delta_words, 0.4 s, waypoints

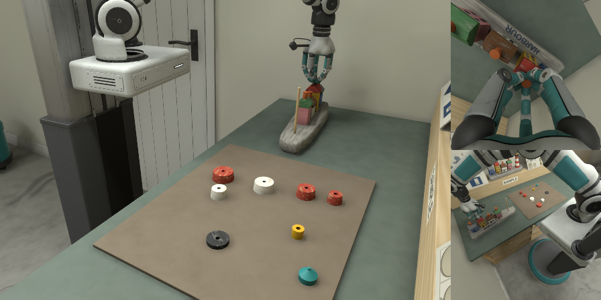R 326 315 1217, -1 100 0, 67 1 74, 9, tips 0 -11 145, 12 -4 146, 8 11 146, -7 10 146, -11 -3 146. Base. Camera 1292, 0 44 90, 100 -1 0

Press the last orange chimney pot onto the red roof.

R down 12 tipaway 0 open 17t500525481i465512469m477471467r525472468l535510469 B500500500
